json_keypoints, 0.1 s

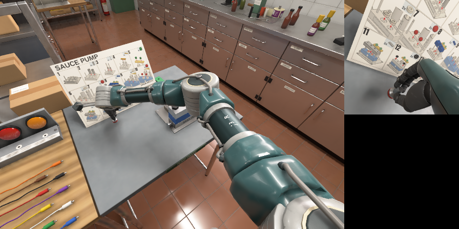R 680 34 907, -1 3 -100, 100 -5 -2, 6, tips 15 33 124, 24 55 126, 7 53 125, -9 40 61, -21 40 56. Base. Head -23 49. Camera 128 -31 1469, 60 -26 -75, -39 -92 0
{"arm": {"points": [681.9, 31.4, 1026.7, 667.0, 35.1, 906.9, 693.3, 33.9, 906.5], "thumb": [14.9, 32.9, 124.2], "index": [23.8, 55.5, 125.8], "middle": [6.6, 53.1, 124.7], "ring": [-9.4, 40.3, 61.2], "little": [-20.9, 40.0, 55.6]}, "base": [0.0, 0.0, 0.000], "head": [-0.401, 0.850]}

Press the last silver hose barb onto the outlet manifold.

{"arm": {"points": [668.8, -11.6, 1051.1, 656.8, -8.0, 931.3, 676.8, -8.9, 931.0], "thumb": [15.9, 40.9, 122.2], "index": [23.1, 50.4, 124.4], "middle": [5.5, 49.1, 123.7], "ring": [-9.5, 40.2, 59.7], "little": [-20.9, 40.0, 53.6]}, "base": [-0.1, 0.0, 0.000], "head": [-0.401, 0.849]}
